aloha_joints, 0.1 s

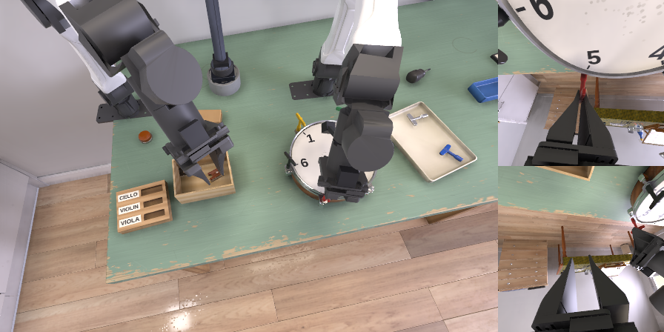R joints 40 11 80 48 94 6, 408 -22 207, 55 36 -75, -53 85 1, 26. L joints 14 4 108 34 89 -2, 434 205 100, 53 -15 -84, 28 96 0, 6. Camera 596 39 612, -44 1 -90, 11 99 -4
[0.247, 0.076, 1.893, 0.594, 1.557, -0.029, 0.08, 0.693, 0.197, 1.391, 0.837, 1.648, 0.108, 0.34]

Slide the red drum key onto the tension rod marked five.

[0.248, 0.076, 1.901, 0.585, 1.562, -0.029, 0.34, 0.693, 0.197, 1.391, 0.837, 1.648, 0.108, 0.34]
